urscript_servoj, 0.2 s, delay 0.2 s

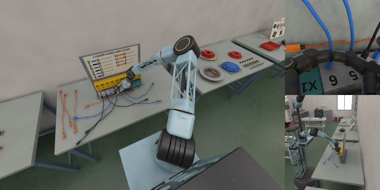R joints 42 65 53 105 -59 30 -54, 753 44 57, 17 32 -93, -7 95 31, 0, tips 0 -15 160, 30 95 176, 0 7 161, -30 95 176. Torso joints 619. Base. Camera 8 172 915, 57 -25 -78, -41 -91 0
servoj([0.7326, 1.1351, 0.9245, 1.8293, -1.0272, 0.5313, -0.9375])
rq_move(255)
set_thumb([0.000, -0.015, 0.160])
set_index([0.030, 0.095, 0.176])
set_middle([0.000, 0.007, 0.161])
set_ring([-0.030, 0.095, 0.176])
set_torso([0.619])
set_base([0.000, 0.000, 0.0000])

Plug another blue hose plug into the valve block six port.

servoj([0.7259, 1.1396, 0.9262, 1.8127, -1.0246, 0.5353, -0.9433])
set_thumb([0.000, 0.007, 0.142])
set_index([0.030, 0.094, 0.176])
set_middle([0.000, -0.024, 0.135])
set_base([0.000, 0.000, -0.0004])
